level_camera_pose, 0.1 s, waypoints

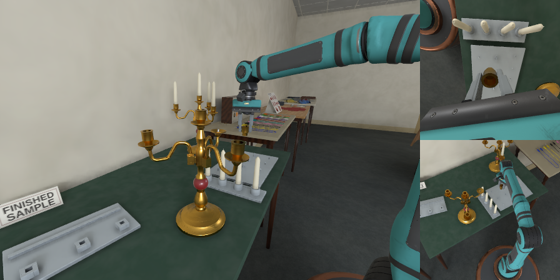R 150 178 786, -1 100 -2, -97 0 23, 31. Base. Camera 411, 0 28 96, 100 -1 0
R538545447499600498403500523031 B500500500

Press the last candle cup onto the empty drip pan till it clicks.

R527536434500600499403500523000
